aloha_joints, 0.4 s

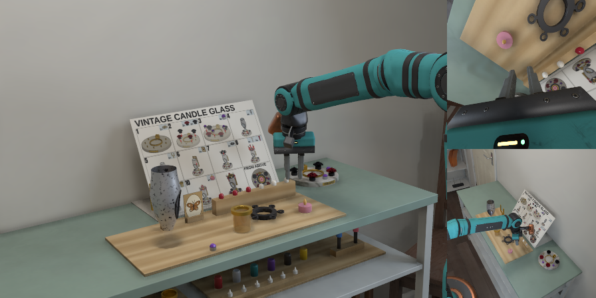R joints -10 0 106 -5 67 35, 667 94 900, 12 -6 -99, 39 92 0, 24. Camera -759 833 1424, 90 -34 -27, -36 -93 -4
[-0.181, 0.003, 1.853, -0.084, 1.171, 0.614, 0.22]

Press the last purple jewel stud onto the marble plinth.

[-0.393, -0.051, 1.888, -0.070, 1.239, 0.864, 0.27]
